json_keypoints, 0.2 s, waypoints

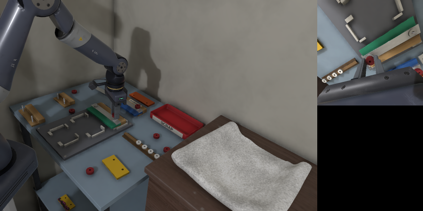R 417 -286 69, 0 0 -100, 76 65 0, 25. Camera -380 -543 652, 84 9 -53, 17 -98 10
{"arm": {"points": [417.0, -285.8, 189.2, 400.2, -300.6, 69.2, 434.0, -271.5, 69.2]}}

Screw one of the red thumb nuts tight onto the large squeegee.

{"arm": {"points": [417.0, -285.4, 182.3, 409.4, -292.1, 62.3, 424.6, -279.1, 62.3]}}
